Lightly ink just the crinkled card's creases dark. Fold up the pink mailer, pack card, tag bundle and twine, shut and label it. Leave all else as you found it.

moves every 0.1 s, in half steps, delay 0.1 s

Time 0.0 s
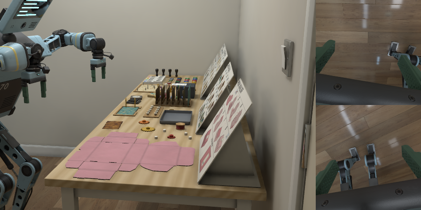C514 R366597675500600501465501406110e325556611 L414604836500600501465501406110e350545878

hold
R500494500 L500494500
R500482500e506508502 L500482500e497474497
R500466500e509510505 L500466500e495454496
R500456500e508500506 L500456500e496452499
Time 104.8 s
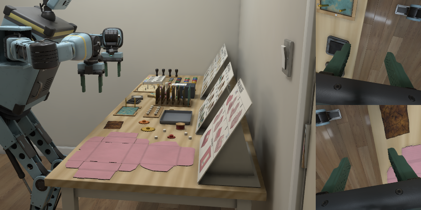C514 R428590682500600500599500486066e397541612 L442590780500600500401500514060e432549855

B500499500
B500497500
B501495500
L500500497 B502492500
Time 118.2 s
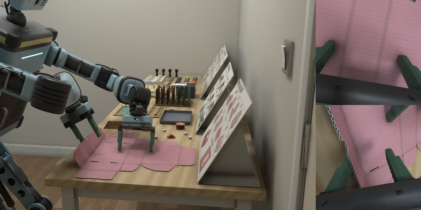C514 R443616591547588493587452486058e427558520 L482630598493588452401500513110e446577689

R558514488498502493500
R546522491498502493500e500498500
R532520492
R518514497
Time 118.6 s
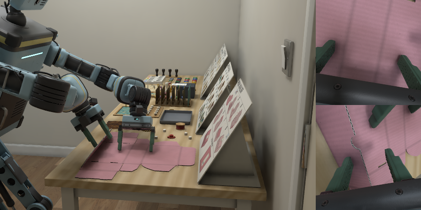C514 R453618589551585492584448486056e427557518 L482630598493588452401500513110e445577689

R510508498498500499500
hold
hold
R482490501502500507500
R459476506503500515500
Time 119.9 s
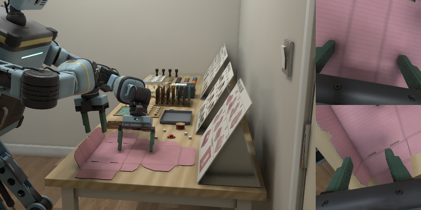C514 R448605581510599500591490460056e422552508 L482630598493588452401500513110e445577689

R564504436514556514500
R571508447511556512500
R582512458507558508500
R593516470503560505500
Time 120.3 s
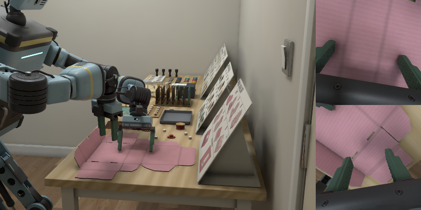C514 R464606567501600508562506422056e417553502 L482630598493588452401500513110e445577689

R600518481501560506500e532502543
R604518486499560504500e539498557
R603518490499558502500e540500565
R599518492499556502500e538504574
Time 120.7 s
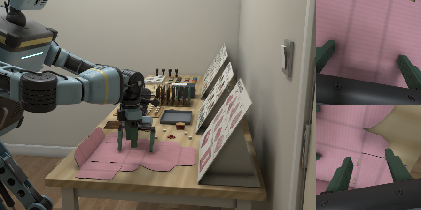C514 R483609563500600509526509404056e423554510 L482630598493588452401500513110e445577689

R586526489499550502500e534506573
R568540488499540502500e527510568
R541558484499524502500e512522548
R517572483e500530526
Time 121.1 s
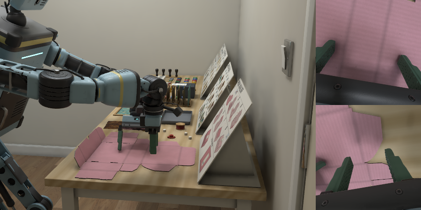C514 R501614561501600509488509401056e430555526 L482630598493588452401500513110e445577689

R504554488
R502524494
hold
R503502500
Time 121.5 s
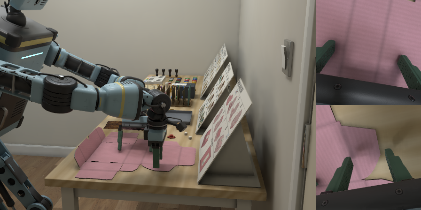C514 R503625558501600508484508402056e430559530 L482630598493588452401500513110e445577689

hold
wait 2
R506504499
hold
hold
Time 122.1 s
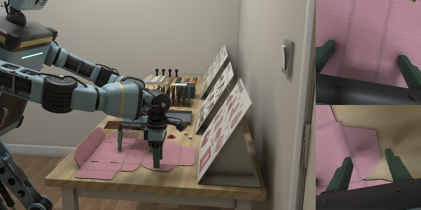C514 R503625558501600508484508402056e430559530 L482630598493588452401500513110e445577689

hold
R503504500
R504508501
R507512501
R509512502500498500500
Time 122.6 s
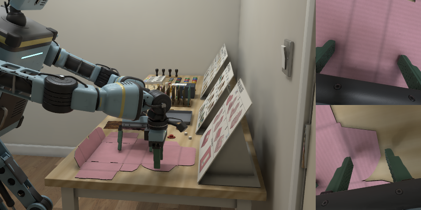C514 R503625558501600508485508402056e430560531 L482630598493588452401500513110e445577689

R507512501
R506512502
R504514501
R503514500
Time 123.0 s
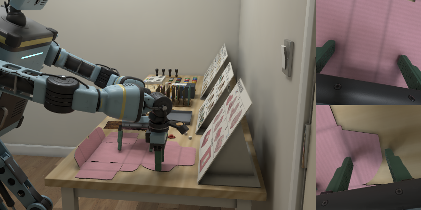C514 R504627559501600508485508401056e431560533 L482630598493588452401500513110e445577689

R503514497
R503512500
R503512500
R503502500
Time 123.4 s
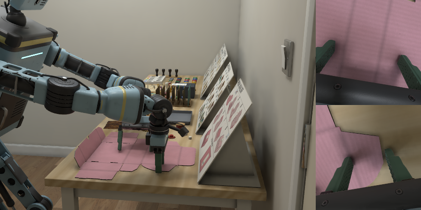C514 R504629559501600508485508401056e431561535 L482630598493588452401500513110e445577688

hold
hold
hold
hold
